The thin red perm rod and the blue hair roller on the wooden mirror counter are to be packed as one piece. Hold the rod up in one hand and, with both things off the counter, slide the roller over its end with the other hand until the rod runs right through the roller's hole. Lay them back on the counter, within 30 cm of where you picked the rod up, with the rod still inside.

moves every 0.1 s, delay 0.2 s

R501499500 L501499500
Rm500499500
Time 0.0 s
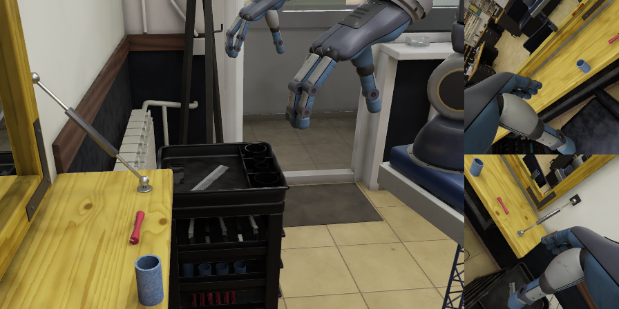C525 R515551473500600500405500468081t513490603i518589604m503590605r489590602e606472453 L530545365500600500595500532081t513510603i518411604m503411605r489410602e630471387

Ri498500500m500484499r500491501
Ri496500500m500463488r500464495
Ri496500500m501453468r502447473
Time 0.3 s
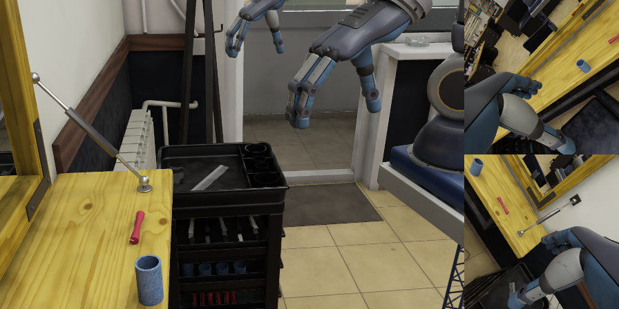C525 R515551473500600500405500468081t513490603i517589604m503585605r489588602e606472453 L530545365500600500595500532081t513510603i518411604m503411605r489410602e630471387

Ri497500500m502465463r502457456
Rr502481464
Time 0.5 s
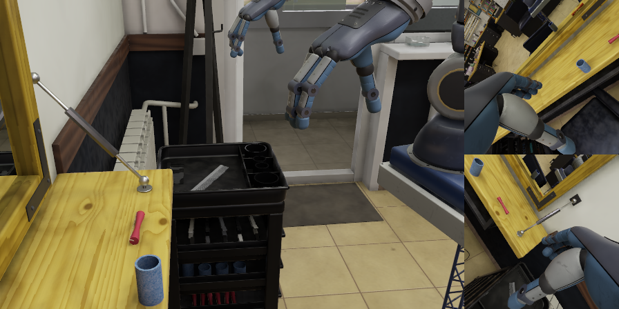C525 R515551473500600500405500468068t513490603i514589604m504552592r489553596e606472453 L530545365500600500595500532081t513510603i518411604m503411605r489410602e630471387

Rr501496481
Rm500499494
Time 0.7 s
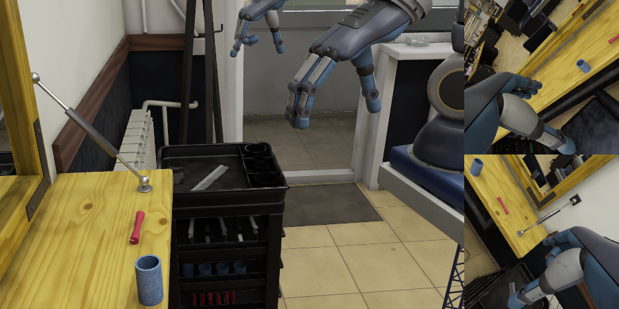C525 R515552473500600500405500468061t513490603i513589604m505537569r491534564e606472453 L530545365500600500595500532081t513510603i518411604m503411605r489410602e630471387

Rt500501500i500499500m500500496r500500495 Lt500499500i500501500m500501500r500501500
R499501499t500512501i500489501 L500501501t500489501i500512501m500512500r500512500
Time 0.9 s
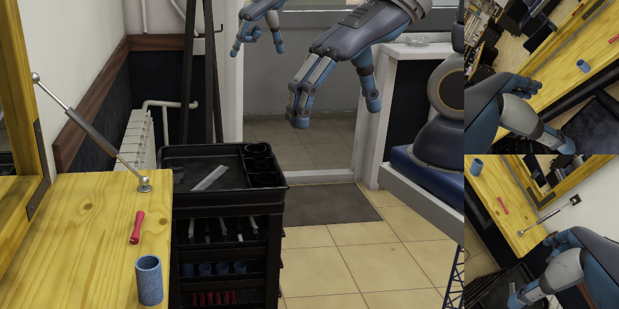C525 R515552473500600500405500468060t513489603i513589604m505536566r492533559e606472453 L530545365500600500595500532081t513510603i518411604m503411605r489410602e630471387

R496505496499501500500t500515501i500485501 L496504501500501500500i500514501r500512500
R490510490499502500500t500514501i500485501 L490509502500502500500t500487500i500512500m500512500r500511500
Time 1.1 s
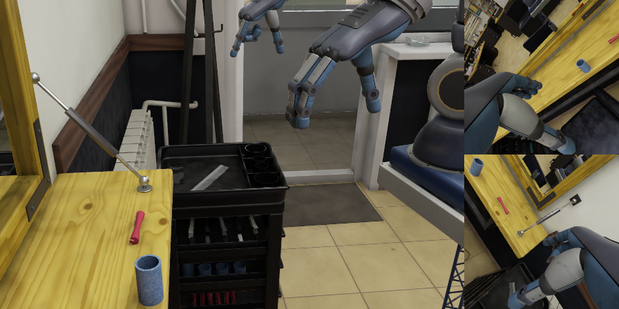C525 R515552473500600500405500468055t513493604i513585605m505536563r492533556e605472453 L530546366500600500595500532080t513507604i518415605m503414605r489413602e630471387

R484516485498502500500t500512500i500487500 L484513503500503500500t500494501i500502500m500501500r500506500
R478522480498503500500t500513500i500488500 L478518504500505501500t501480499i500510500m500506499r500505500
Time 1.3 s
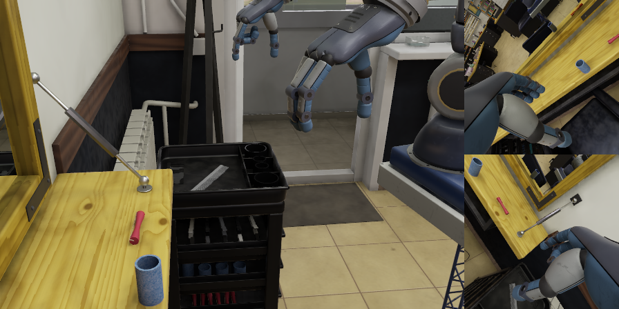C525 R512554471500600499405500470039t513503605i513574605m505536563r491534555e603472454 L528548366500600500595499530063t513499604i518425605m503422605r489422602e627471386

R473526476497504500500t500512499i500490499m500500498r500500499 L473523504500506501500t500492500i500504500m500502500
R470529474497505500500t500503500i500496500m500500499r501500500 L469527504500506500500t501482498i500511500m500506500
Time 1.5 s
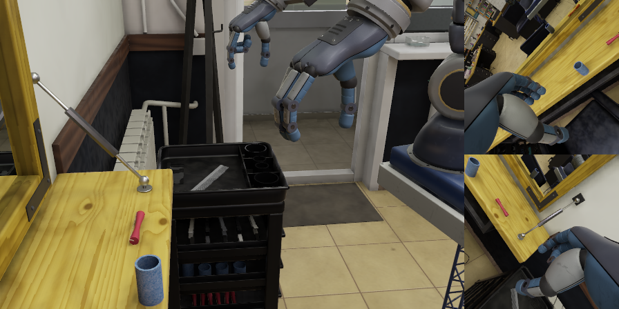C525 R509558468501600498404500471031t513508605i513568605m505536563r491534555e601472455 L524550367500600500596500528059t513496605i518425605m503423605r490424602e625472386

R469530474497505500500t500502500r500500501 L467528505499506500500t499508500i500497500m500501500
R470529474497505500500t501510498i501488498r500500499 L467528505499507500500
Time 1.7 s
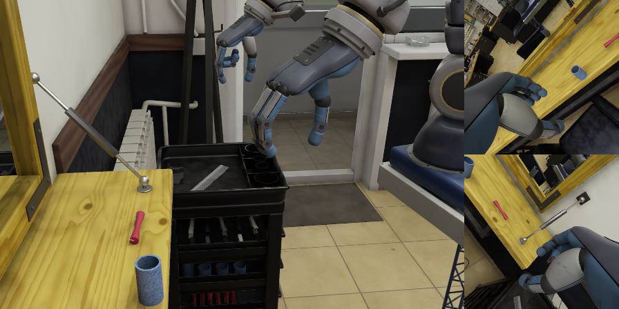C525 R500566460501600495403500475021t513516604i513562605m505536562r492534555e591474459 L515558368500600500597500522043t513484604i518432605m503427605r490427602e613474382

R470529473497505500500t502523494i503476493m500500497r500500497 L468528505500507500500i500494500
R470529473497504500500t499498500i499503500m500500501r500501500 L467528505500506501500t500505500
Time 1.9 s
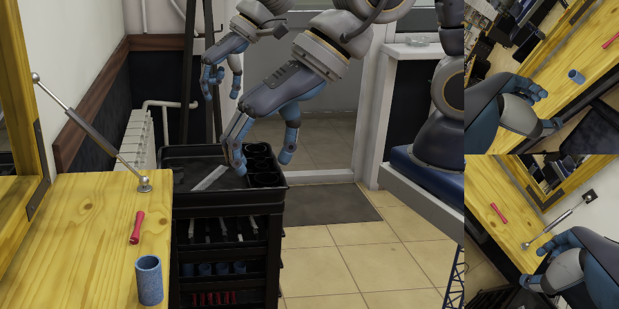C525 R493572455501600493402499479018t513518604i513560605m505536562r492534555e582477461 L508564369501600499599499517048t513489605i518430606m503428605r490427602e603476380

R469529474497504500500t499491502r500500501 L467528505500506501500
R469529474497505500500m500500502r500500502 L467528505500507500500
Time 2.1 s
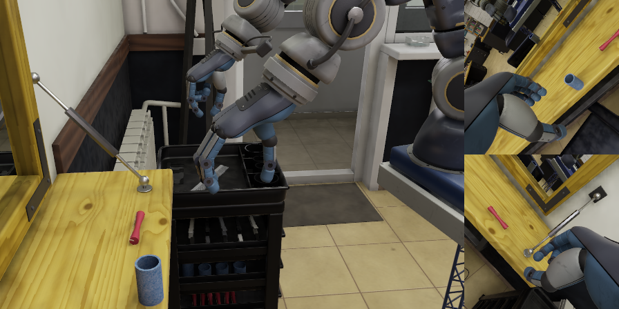C525 R486579448501600490402500482000t514529602i515547602m505536560r492534554e573480462 L500571370500600499599500512053t512493605i518428606m503427605r490427602e595480377

R470529473497505500500 L467528504500507500500
R470529473497505500500 L468528505500506501500
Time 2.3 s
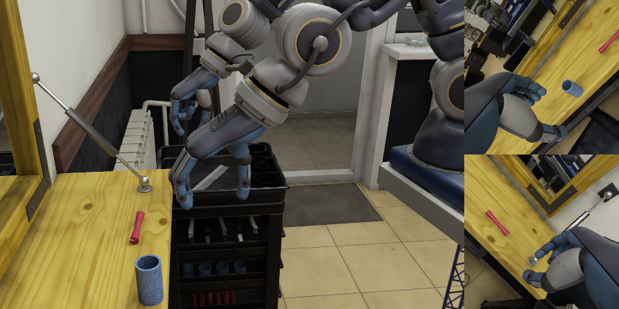C525 R479586443501599488401500486018t513518604i513561605m505536562r492534555e564485461 L493577371501600499600499507054t512494605i518428606m503427605r490427602e586485375

R470529473497504500500 L469527505500506501500
R472527476497504500500 L472524505500506501500
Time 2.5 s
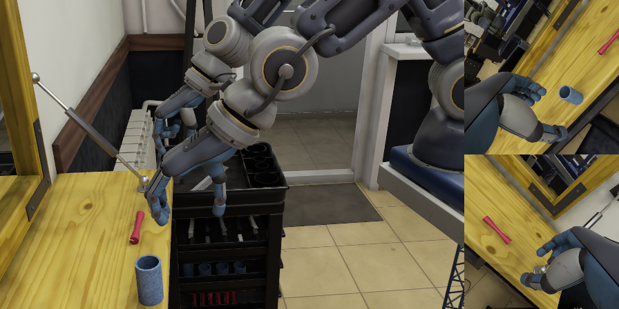C525 R472593436501599486401500490020t513516605i512562605m505536562r492534555e555491459 L485584372500600499600500502054t512494605i518428606m503427605r490427602e578491372

R476523480497504500500 L477520503500505500500
R483516484498503500500 L483514503500503500500
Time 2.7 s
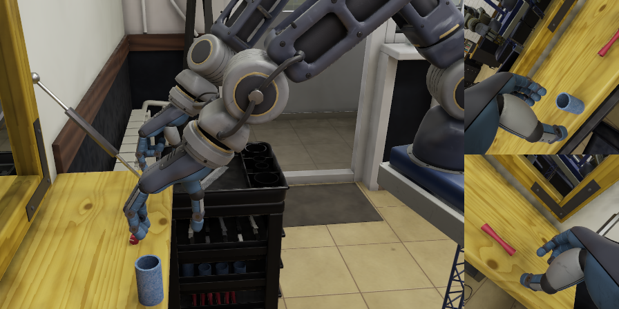C525 R466599431501599483400500493021t512516605i512563605m505536562r492534556e548497455 L478590373500600499600500498054t512494605i518428606m503427605r490427602e572497370

R489510489 L490508502500502501500
R494504495499501501500 L495503501
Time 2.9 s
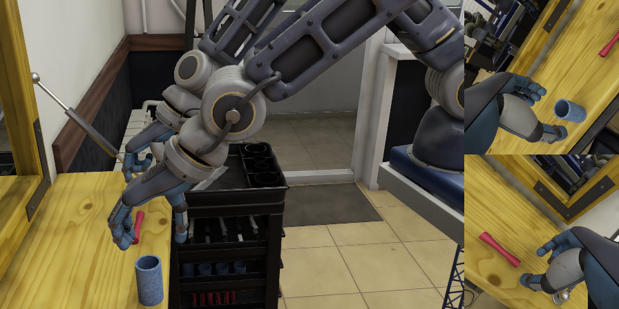C525 R462604427501598482400500495021t512516605i512563605m505536562r492534556e544501452 L474593374500600499600499495054t512494605i518428606m503427605r490427602e568501369

R499501499 L499501500
R501499500500500500500
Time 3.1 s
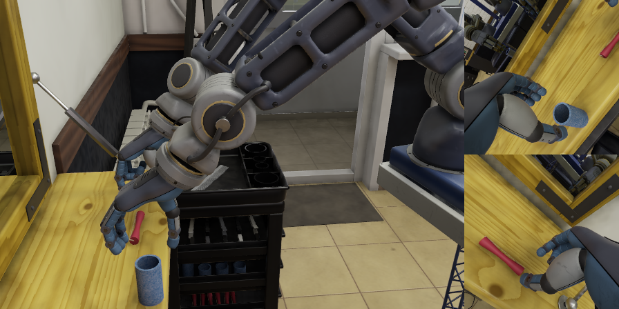C525 R460605426501598481400500496021t512516605i512563605m505536562r492534556e542503452 L473594374500600499600500494054t512494605i518428606m503427605r490427602e567502369

R501499500
hold
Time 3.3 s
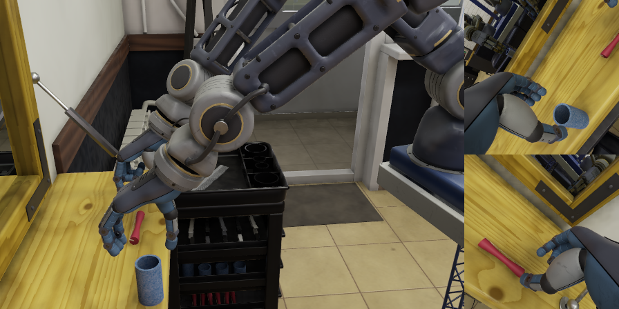C525 R460605426500598481400500496021t512516605i512563605m505536562r492534556e542503452 L473594374500600499600500494054t512494605i518428606m503427605r490427602e566502369

hold
hold
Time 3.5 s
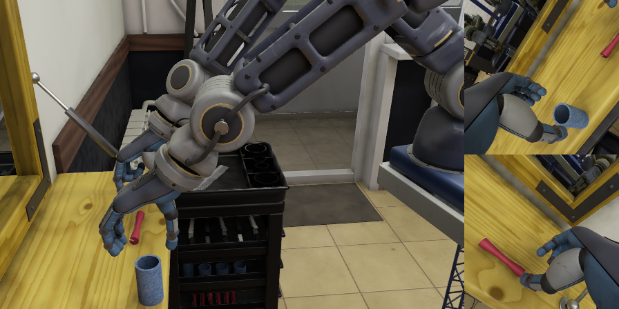C525 R460605426501598481400500496021t512516605i512563605m505536562r492534556e542503451 L473594374500600499600500494054t512494605i518428606m503427605r490427602e566502369

hold
R502498500 L502498501
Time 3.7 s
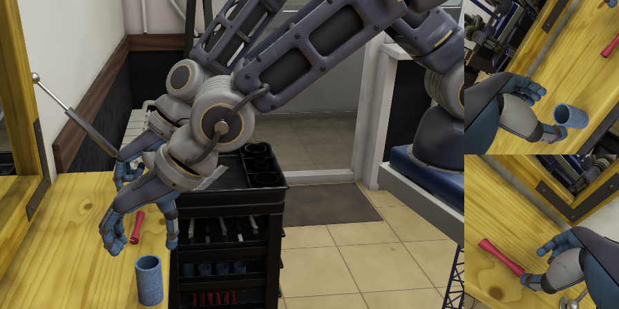C525 R460605426501598481400500496021t512516605i512563605m505536562r492534556e542503451 L473594374500600499600500494054t512494605i518428606m503427605r490427602e567502369

hold
L501498500
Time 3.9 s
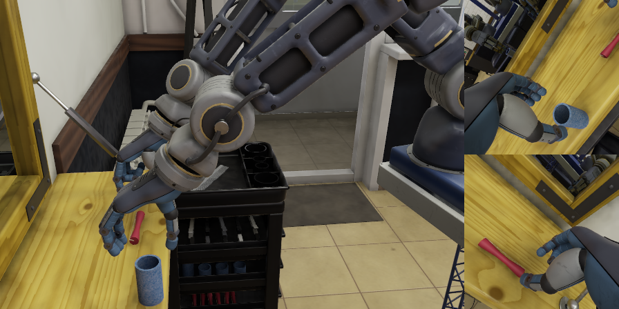C525 R460605426501598481400500496021t512516605i512563605m505536562r492534556e542503451 L473594374500600499600500494054t512494605i518428606m503427605r490427602e567502369

hold
hold
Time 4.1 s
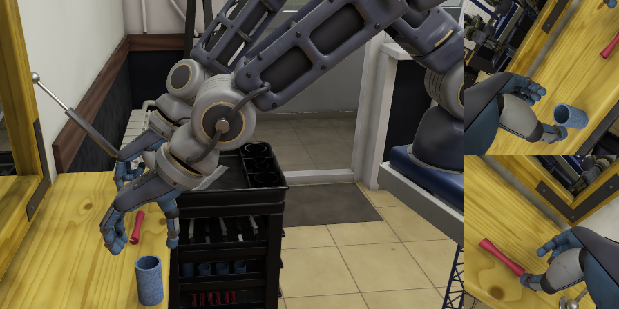C525 R460605426501598481400500496021t512516605i512563605m505536562r492534556e542503451 L473594374499600499600500494054t512494605i518428606m503427605r490427602e567502369

R501501500t500506500i500496500 L501502500t500496500i500504500m500505501r500505500
R501504500 L501505500
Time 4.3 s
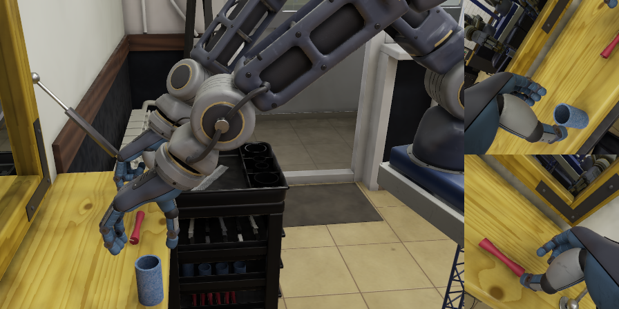C525 R460605426501598481400500496021t512516605i512563605m505536562r492534556e543503451 L473594374500600499600500494054t512494605i518428606m503427605r490427602e567502369

R501508500i500496500 L502510501t500496500i500504500m500505500r500505500
R502511500t500501500i500499500 L502514501t500497500i500501500m500501500r500502500
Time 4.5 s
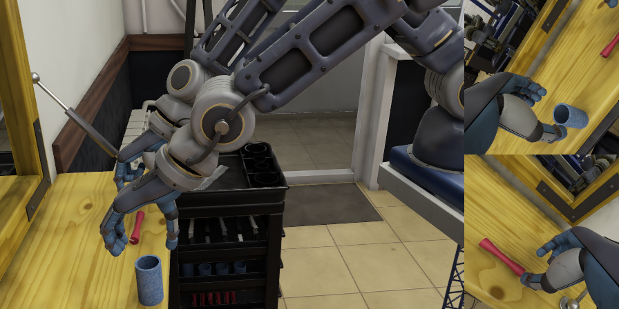C525 R460606426501598481400500496016t513520605i512560605m505536562r492534556e542503452 L473595374500600499600500494048t512491605i518430606m504431606r490430602e566503369

R502514500t501505499i501495500m500500499r500500499 L501517500t500493499i500504499m500502499
R501514499t500501500i500498500m500501500r499500500 L501517500500500499500t500499500i500501500m500501500
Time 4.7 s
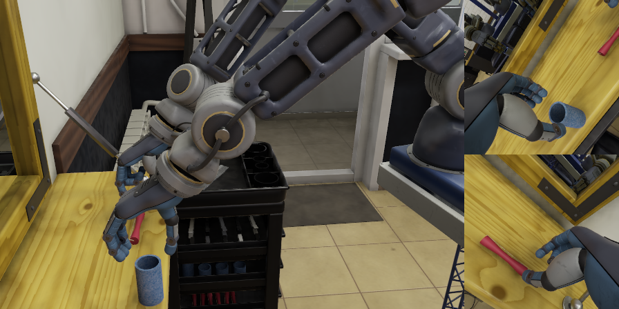C525 R460608426501598481400500496013t513522605i513559605m505536562r492534556e541505454 L473599374500600499600500494045t513490605i518432606m504432605r490432602e565504369

R501513499t500504499i500497499r500500499 L501514500
R501509499t500503500i500497500m500500501r500500501 L501511500t500496500i500505500m500505500r500505500
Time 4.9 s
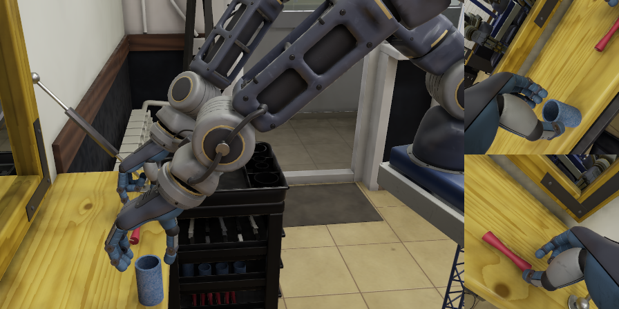C525 R460611425501598481400500496011t513523604i513557605m505536562r492534555e540506455 L473602374500600499600500494041t513487604i518434605m504433605r490432602e564505369

R501506500 L501508500t500496500i500505500
R501503500t500503501 L501504500t500495500i500505500m500505500r500505500
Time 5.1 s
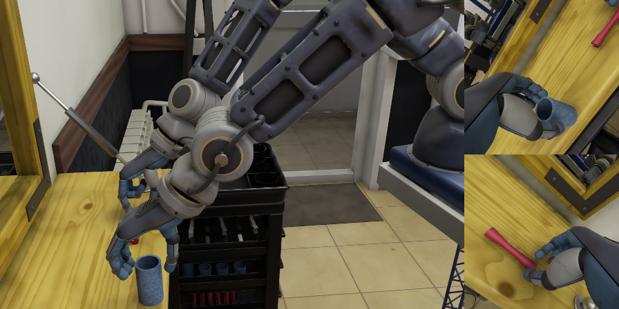C525 R460614425501598481400500496008t513525604i513556605m505537562r492534555e538509458 L473605374501600499600499494040t512487605i518434606m504434605r490433602e562507369

Rt500503500i500496500 L501502500t500496500i500505500m500505500r500505500
R501500500t500504500 Lt500496500i500505500m500505500r500505500
